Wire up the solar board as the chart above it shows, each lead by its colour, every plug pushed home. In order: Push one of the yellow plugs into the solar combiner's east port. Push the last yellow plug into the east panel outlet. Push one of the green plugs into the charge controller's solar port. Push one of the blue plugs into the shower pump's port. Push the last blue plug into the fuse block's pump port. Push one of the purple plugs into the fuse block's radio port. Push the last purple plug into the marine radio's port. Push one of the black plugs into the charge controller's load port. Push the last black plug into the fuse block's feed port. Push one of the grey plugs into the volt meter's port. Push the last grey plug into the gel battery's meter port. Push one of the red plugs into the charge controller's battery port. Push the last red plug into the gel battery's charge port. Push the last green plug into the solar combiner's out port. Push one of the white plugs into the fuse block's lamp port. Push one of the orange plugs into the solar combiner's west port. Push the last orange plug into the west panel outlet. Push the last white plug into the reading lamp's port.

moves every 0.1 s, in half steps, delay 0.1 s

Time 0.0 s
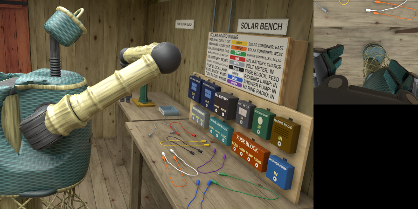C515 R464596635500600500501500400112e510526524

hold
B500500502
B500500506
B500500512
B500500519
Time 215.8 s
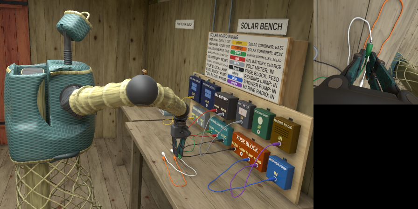C515 R534653613501600497405500468013e489551512

R447448571500474500500
R441466578500474500500
R438478583500474502500
R443488587500474502500
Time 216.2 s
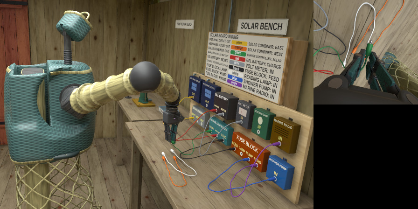C515 R524643627502600497412500452013e493542520

R447492594500474500500
R453496597500472500500e548464597
R459498599501472502500
R464502600501474502500
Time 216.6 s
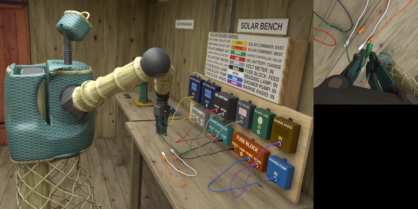C515 R511641649503600496426499433013e505530546

R472506604502474500500
R477508606502474500500
R483510607502474500500
R488512604502474499500
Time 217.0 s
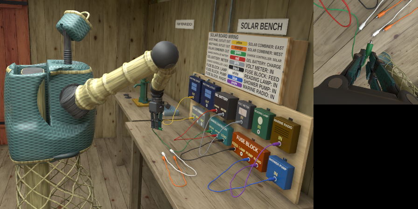C515 R505642672503600496440499420013e513526572

R492512605502474499500
R498514607502474500500
R504516608500474500500
R510516606500474498500
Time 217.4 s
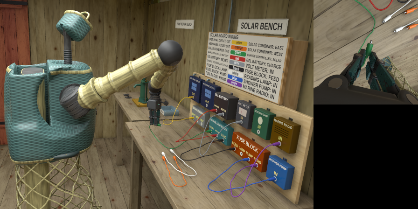C515 R504644692504600497456499410013e517527590

R517516605502472499500
R530516602502472499500
R546516594502474499500
R565518578502474499500
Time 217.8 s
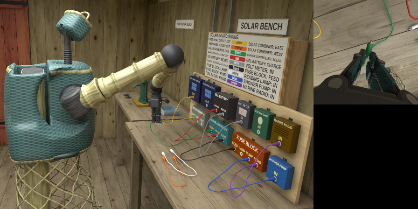C515 R508648715505600497475499403013e521533611

R581516562502474499500
R597514541502474499500
R606512523500474498500
R608514515500474498500
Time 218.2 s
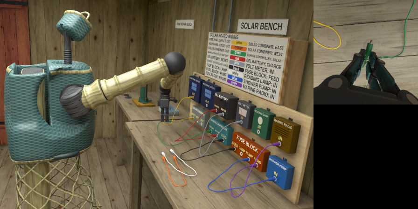C515 R527651730505600499498499400013e526546620

R608516515500474498500
R607516517501474496500
R604518520501474496500
R600520521500476498500
